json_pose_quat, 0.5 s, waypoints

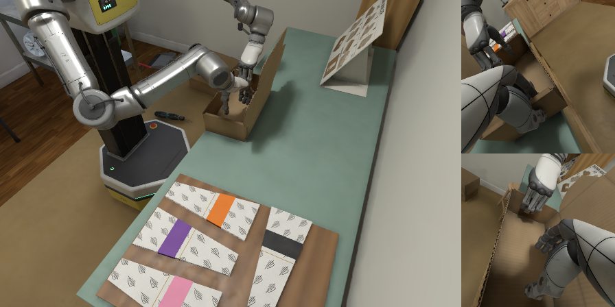R 610 -39 868, -2 2 -100, 31 95 1, 69, tips 12 8 134, 24 94 135, 6 93 136, -11 94 131. L 571 152 846, 0 5 -100, -5 100 5, 3, tips 17 -41 132, 22 -60 133, 6 -61 133, -11 -60 130. Base. Camera 947 -753 1525, -28 58 -76, 90 44 0
{"right": {"position": [0.610, -0.039, 0.868], "rotation": [0.013, -0.155, -0.988, -0.008], "gripper": 0.069, "thumb": [0.012, 0.008, 0.134], "index": [0.024, 0.094, 0.135], "middle": [0.006, 0.093, 0.136], "ring": [-0.011, 0.094, 0.131]}, "left": {"position": [0.571, 0.152, 0.846], "rotation": [0.001, 0.023, -0.999, -0.023], "gripper": 0.003, "thumb": [0.017, -0.041, 0.132], "index": [0.022, -0.060, 0.133], "middle": [0.006, -0.061, 0.133], "ring": [-0.011, -0.060, 0.130]}, "base": [0.000, 0.000, 0.000]}

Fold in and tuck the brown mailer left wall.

{"right": {"position": [0.610, -0.045, 0.902], "rotation": [0.024, -0.263, -0.965, -0.012], "gripper": 0.070}, "left": {"position": [0.569, 0.152, 0.838], "rotation": [0.001, 0.027, -0.999, -0.029], "gripper": 0.000, "thumb": [0.021, -0.075, 0.114], "index": [0.022, -0.043, 0.126], "middle": [0.006, -0.054, 0.130], "ring": [-0.011, -0.055, 0.129]}}
